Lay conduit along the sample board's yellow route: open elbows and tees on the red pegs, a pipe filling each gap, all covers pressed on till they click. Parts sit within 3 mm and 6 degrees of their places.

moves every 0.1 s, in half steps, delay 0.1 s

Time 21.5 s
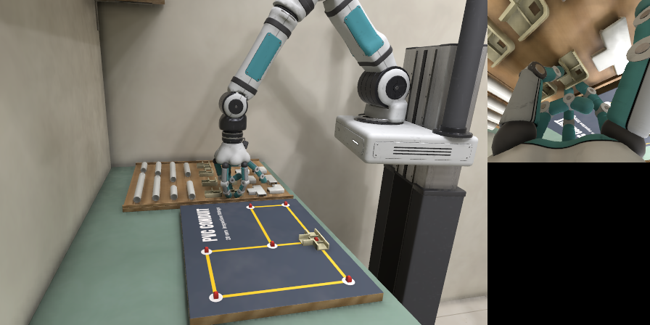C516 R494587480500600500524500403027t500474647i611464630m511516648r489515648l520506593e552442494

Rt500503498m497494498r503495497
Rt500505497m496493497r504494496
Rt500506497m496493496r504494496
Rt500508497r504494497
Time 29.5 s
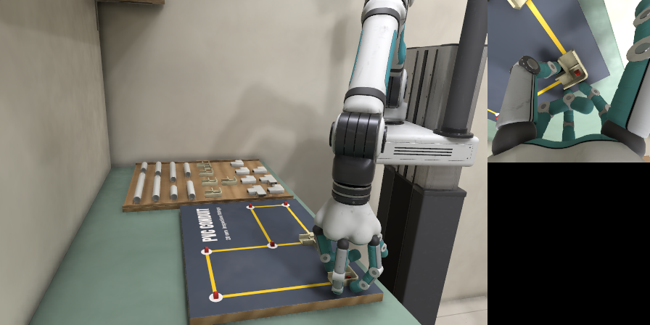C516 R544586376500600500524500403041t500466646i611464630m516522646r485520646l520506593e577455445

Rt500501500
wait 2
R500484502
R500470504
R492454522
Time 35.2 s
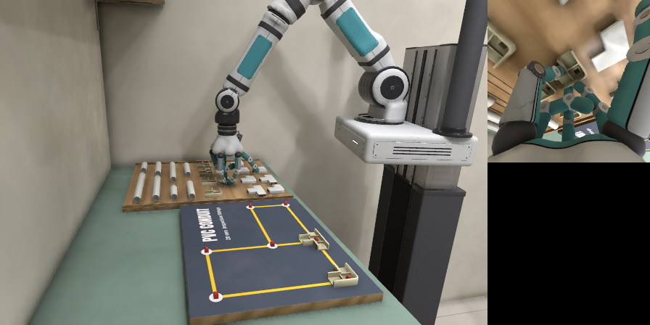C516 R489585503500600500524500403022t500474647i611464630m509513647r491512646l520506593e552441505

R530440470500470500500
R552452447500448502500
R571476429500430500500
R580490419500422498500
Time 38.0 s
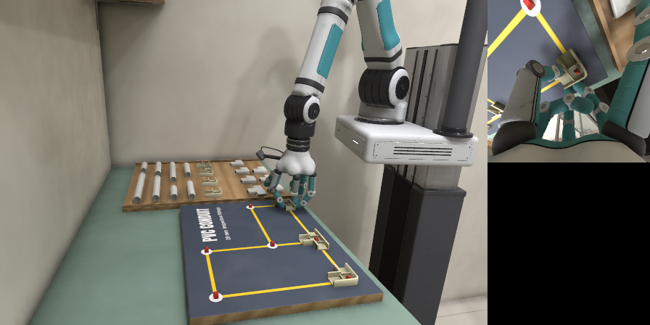C516 R535586456497600501597502523026t500471647i611464630m510514646r490514646l520506593e573432483

Rt500493500m504506499r496506499
Rt500503500m505507500r495508500
Rt500507501m505507501r496506501
hold
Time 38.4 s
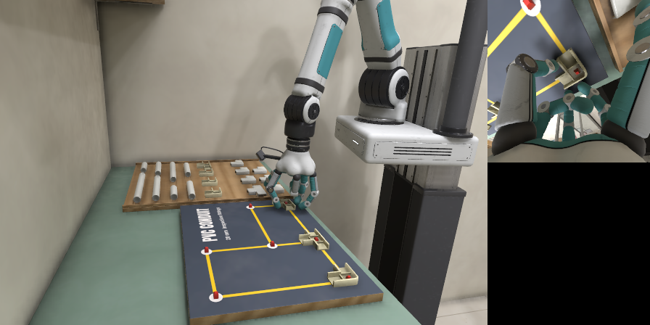C516 R535586456497600501597502523045t500463646i611464630m516521646r484522645l520506593e573432483

Rt500503500
Rm500501500
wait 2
R502486502
R500470504500502500500
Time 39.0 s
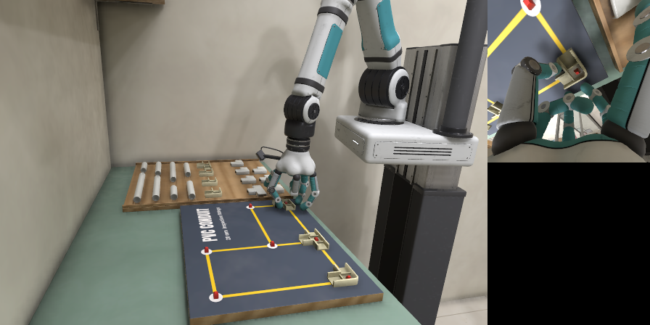C516 R535586456497600501597502523046t500467646i611464630m518525647r483524647l520506593e573432483

R483454511500510500500
R458446521500518500500
R425460535498532500500
R400480547498546498500
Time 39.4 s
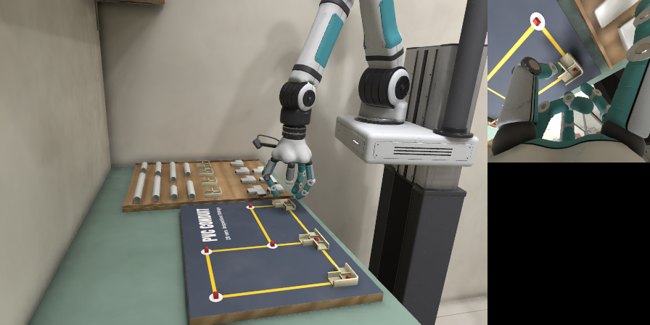C516 R530577459497600501599503516046t500467646i611464630m518525647r482524647l520506593e578429488

R388492552498550498500
R386498554498550500500
R386500554500550500500
R390500552500550500500
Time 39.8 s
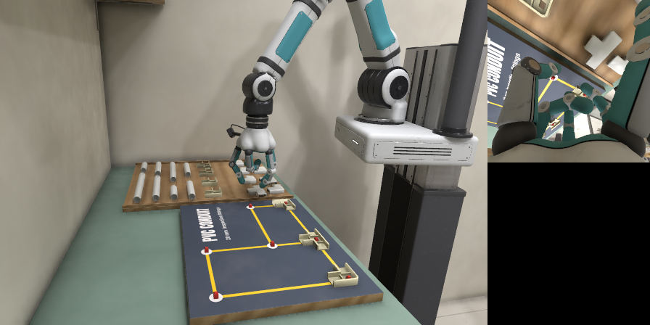C516 R506574469499600500598501480046t500467646i611464630m518525647r482524647l520506593e567432492

R409508544500542500500
R432516533500532500500
R456526521500520500500
R479532511500510502500
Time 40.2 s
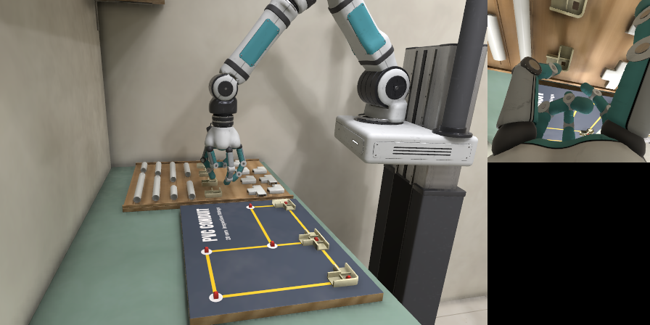C516 R486576478501600499586499450046t500467646i611464630m518525647r482524647l520506593e554440495

R494520506
hold
R502498502
hold
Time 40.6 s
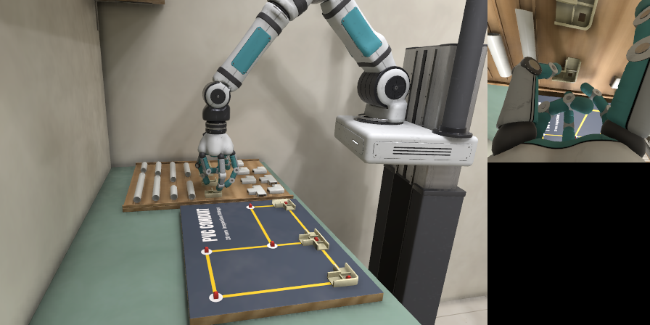C516 R482581480500600499584500446046t500467646i611464630m518525647r482524647l520506593e550443495

R502500500
R502510502
R502520502500502500500
R502522502
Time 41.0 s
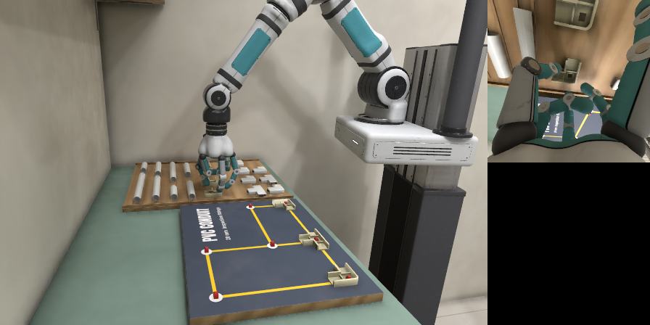C516 R482583480500600499584500446046t500467646i611464630m518525647r482524647l520506593e549444495

R502520502
R502514502
R502508502
hold
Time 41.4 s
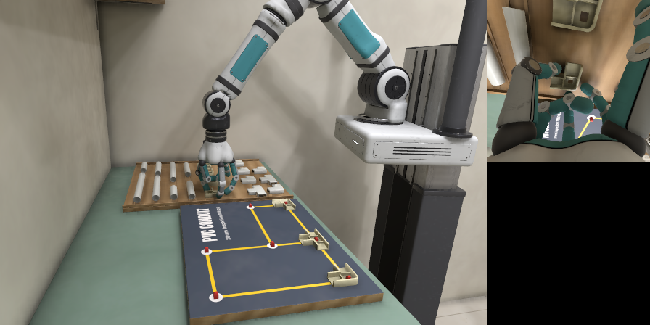C516 R482587480500600499584500445046t500467646i611464630m518525647r482524647l520506593e547446494

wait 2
Rt500510500m496493500r504494500
hold
Rm496494500
hold
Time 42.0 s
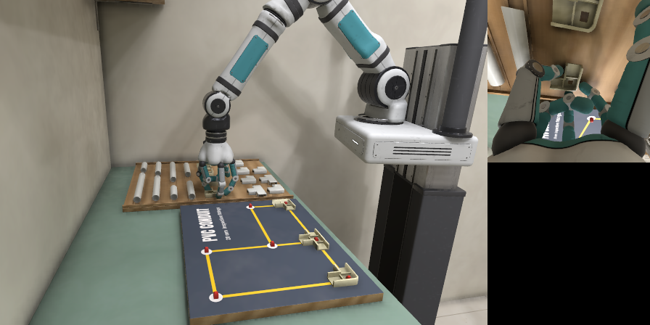C516 R482587480500600499584500445035t500474647i611464630m515521647r485521647l520506593e547446494

Rt500503500m498497499r502497500
Rt500505499m497496498r503496499
Rt500507499m496495498r504495499
Rt500508498m495494497r505494497
Rt500508497m494493496r506494496
Rt500508495m494492495r506493495
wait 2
R502486502
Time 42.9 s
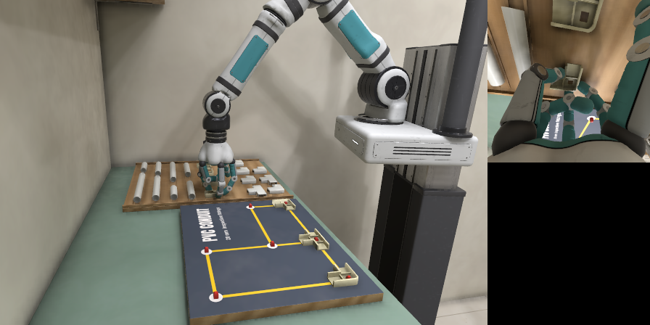C516 R482587480500600499584500445030t500477647i611464630m514518647r487518647l520506593e547446494

R502468498
R503448480500508500500
R505438456500518500500
R508452418500532500500
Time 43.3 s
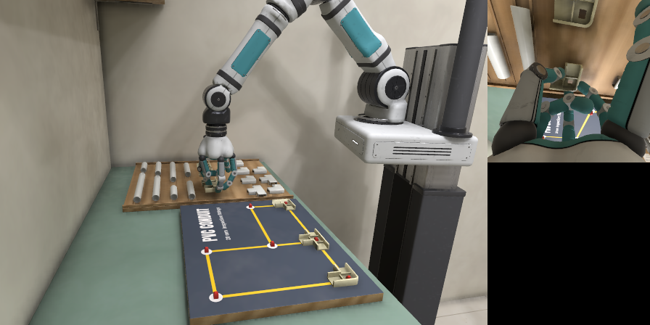C516 R482581478500600499582500443030t500477647i611464630m514518647r487518647l520506593e550443494

R510474390500544500500
R510490378500550500500
R511496376500550500500
R511498376498550500500
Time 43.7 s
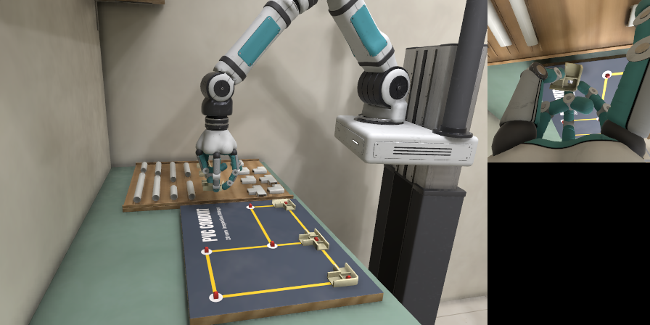C516 R484574455499600500561501421030t500477647i611464630m514518647r487518647l520506593e554443485

R510498378498550500500
R510498378498550500500
R510498378498550500500
R510498378498550500500
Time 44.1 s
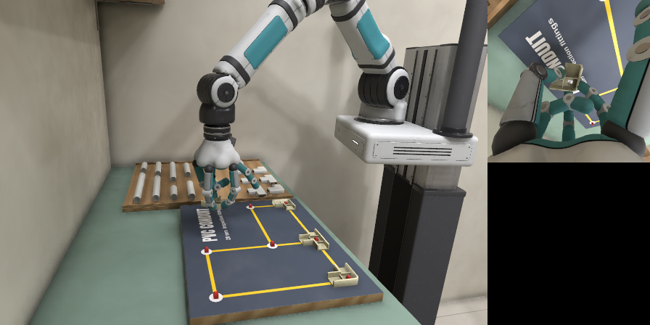C516 R486574428500600501527501404030t500477647i611464630m514518647r487518647l520506593e554448472

R510498378498550500500
R510498378498550500500
R510498378498550500500
R511498376498550502500
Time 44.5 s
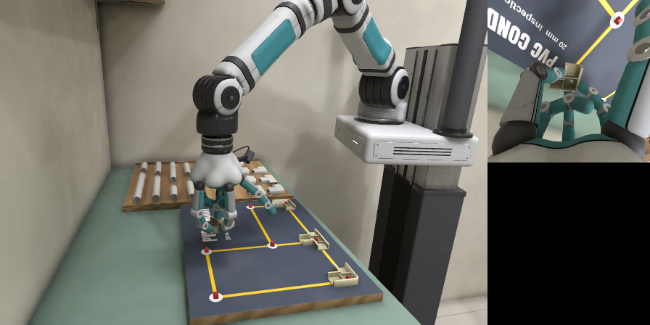C516 R489574396500600501484501401030t500477647i611464630m514518647r487518647l520506593e553462455

R510498380498550502500
R509506400498542500500
R507518424498532500500
R505530454498520500500
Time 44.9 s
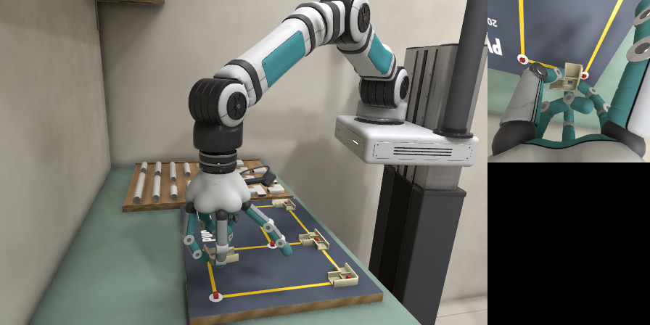C516 R491576372500600501451501413030t500477647i611464630m514518647r487518647l520506593e553479444

R504534478498510502500
R502520494
hold
hold
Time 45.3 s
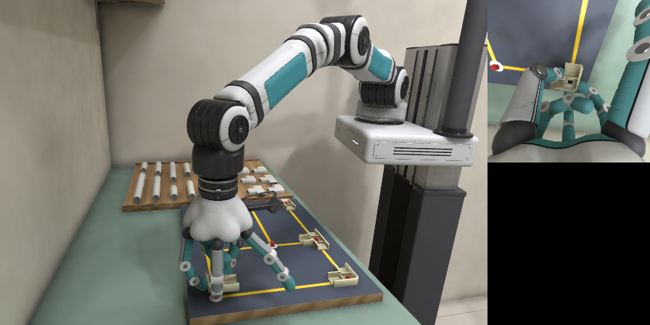C516 R491582367500600500445500416030t500477647i611464630m514518647r487518647l520506593e553484442

R502498502
hold
hold
R502504502500500498500
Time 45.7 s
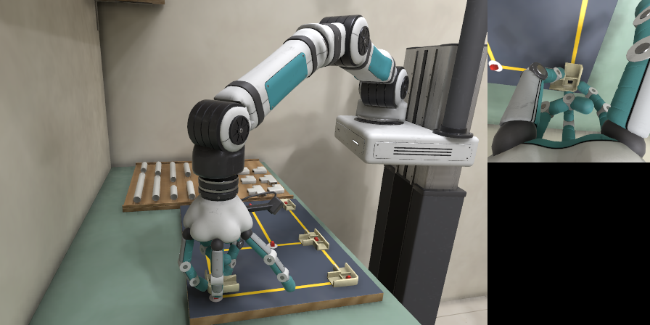C516 R491582367499600500445500416030t500477647i611464630m514518647r487518647l520506593e553484442

R502510502502502498500
R502512502
R502510500
R502508502
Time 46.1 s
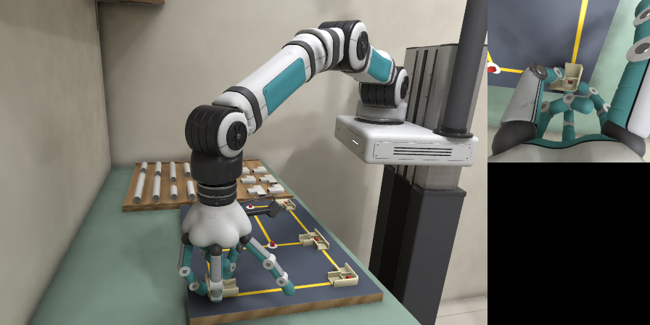C516 R491584367501600501445501417030t500477647i611464630m514518647r487518647l520506593e552487441

R502506502
hold
hold
hold
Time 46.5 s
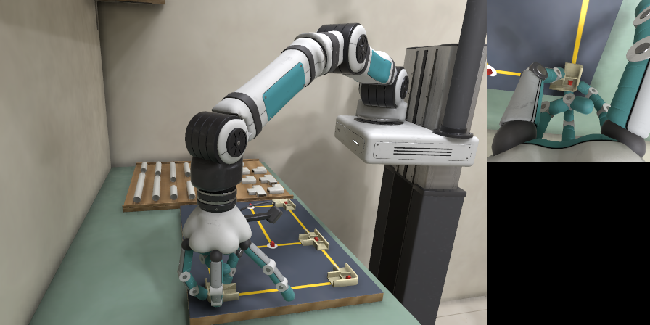C516 R491586367500600501445501417030t500477647i611464630m514518647r487518647l520506593e552488441

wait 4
Rt500487499m505507500r495506499
Rt500488497m505506499
Rt500489496m504506499r496506499
Rt500495500m503505500r496506501
Rt500502502m501502501r499503501
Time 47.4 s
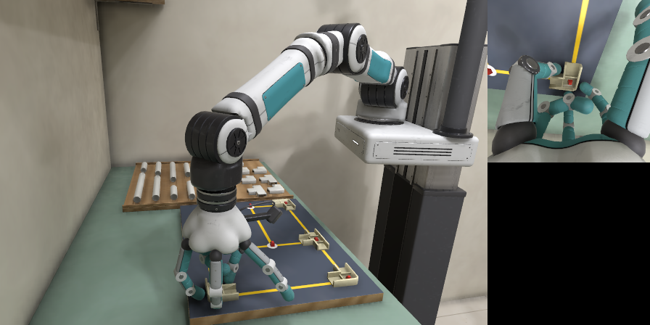C516 R491586367500600501445501417045t500466644i611464630m518523646r483523645l520506593e552488441

Rt500504503m500501501r500501501
Rt500505502
hold
hold
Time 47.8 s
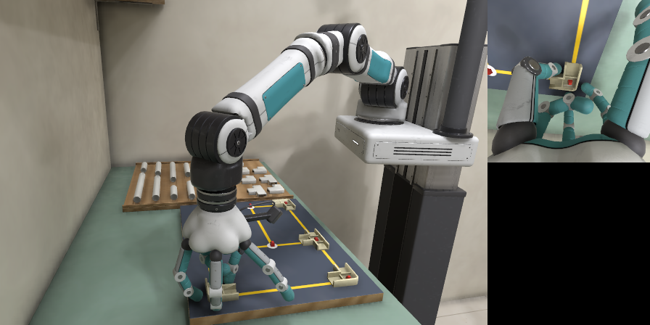C516 R491586367500600501445501417047t500468646i611464630m519525646r482525646l520506593e552488441

hold
hold
R502482502
R502468506500498500500
R500452524498492500500
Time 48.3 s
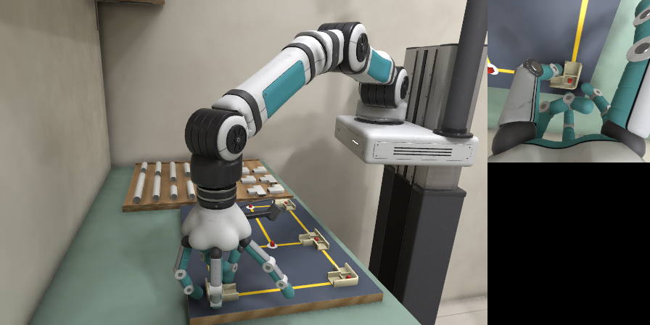C516 R491583367500600501445501417046t500470647i611464630m518525646r482525646l520506593e552487441

R499446548500486500500
R494456582500474500500
R492478612500464500500
R491490624500460500500
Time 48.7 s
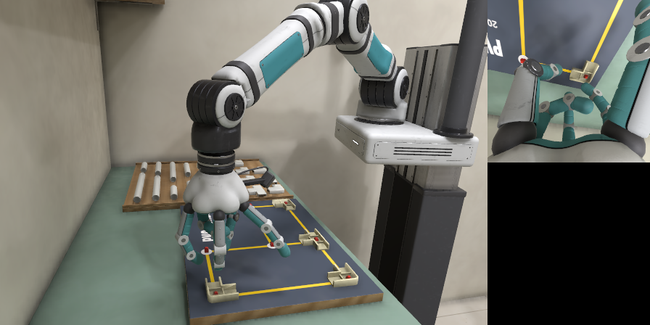C516 R489575380500600500459500409046t500470647i611464630m518525646r482525646l520506593e553473447

R494494622500460500500
R492498622500460500500
R492498622502460500500
R492498622502460500500
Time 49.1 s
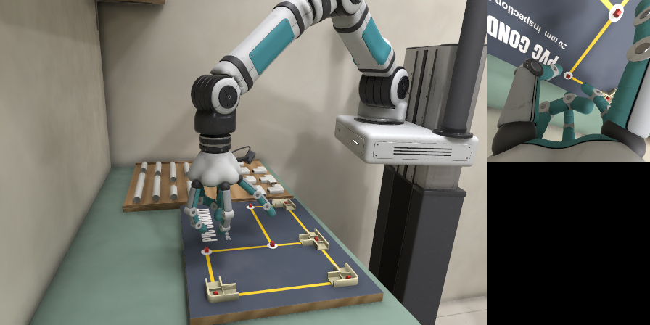C516 R487574407500600499488499401046t500470647i611464630m518525646r482525646l520506593e553457461

R492498622502460500500
R492498622500460500500
R492496622500460500500
R491496624502460500500
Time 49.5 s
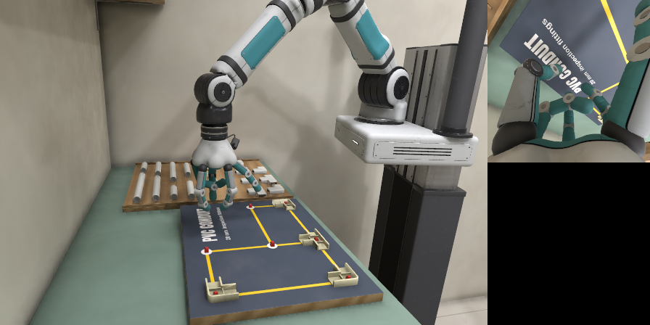C516 R484574434500600499519499402046t500470647i611464630m518525646r482525646l520506593e553448474

R490498622502460500500
R490498622502460500500
R492498622502460500500
R492498622500460500500
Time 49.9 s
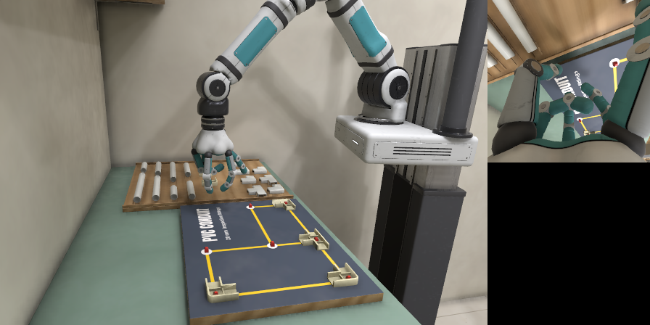C516 R481574464500600500552500414046t500470647i611464630m518525646r482525646l520506593e553442489

R492498622500460500500
R492498622502458500500
R492500618502460502500
R493508602502466502500
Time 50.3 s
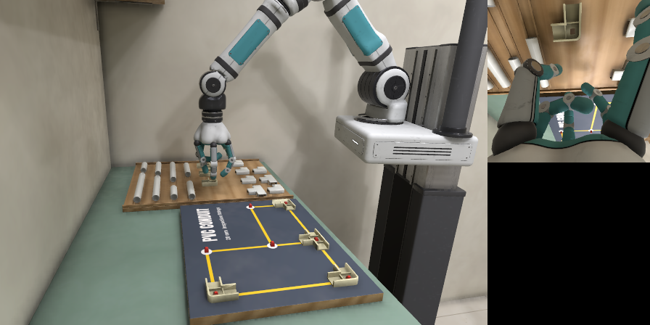C516 R479574491500600499575500434046t500470647i611464630m518525646r482525646l520506593e552441500

R494516580502474500500
R497526548502484500500
R500532524500492500500
R501520508
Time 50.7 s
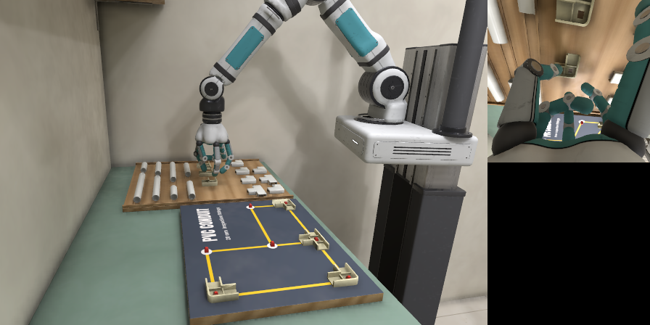C516 R478579502500600500584500445046t500470647i611464630m518525646r482525646l520506593e549443505

R502504502
hold
hold
R502510502
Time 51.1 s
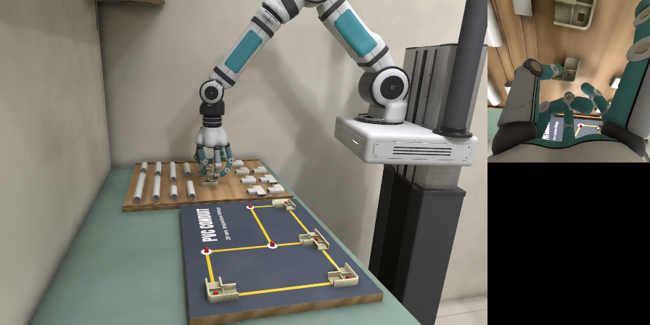C516 R478581503500600500584500445046t500470647i611464630m518525646r482525646l520506593e548444505

R502522502
R502524502
R502520502
R502514502
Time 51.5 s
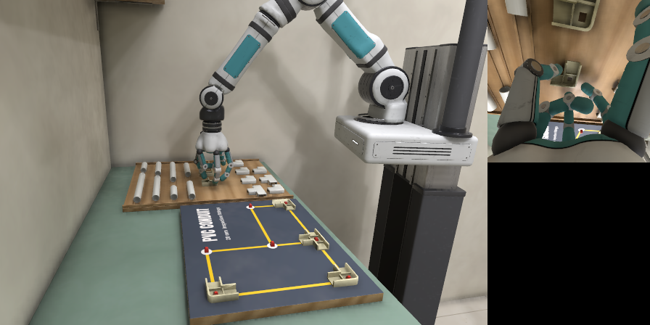C516 R478586503500600500584500445046t500470647i611464630m518525646r482525646l520506593e545447505

R502506502
R502502502
hold
hold
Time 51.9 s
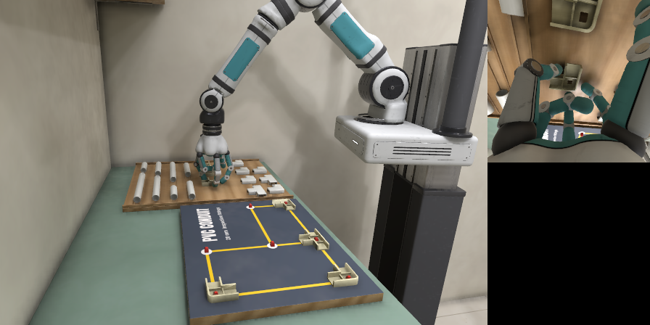C516 R478587503500600500584500445046t500470647i611464630m518525646r482525646l520506593e544447505

hold
Rt500508500m495493500r505493500
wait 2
Rr502497500
Rt500503499m497497500r502496500
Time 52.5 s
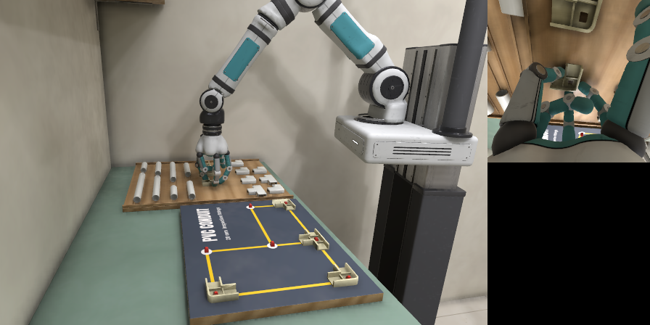C516 R478587503500600500584500445033t500476647i611464630m515520647r486520647l520506593e544447505

Rt500505498m496496499r503495499
Rt500506497m495495499r504494498
Rt500507496m495494497r505494497
Rt500508496m494494496r506494496
Rt500509496r507493495
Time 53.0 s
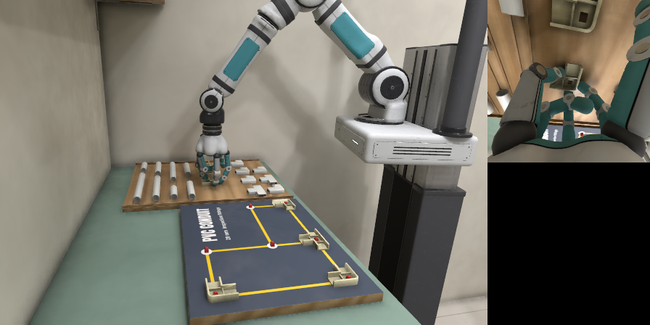C516 R478587503500600500584500445030t500477647i611464630m514519648r486518648l520506593e544447505

hold
hold
R502484500
R502468500500502500500
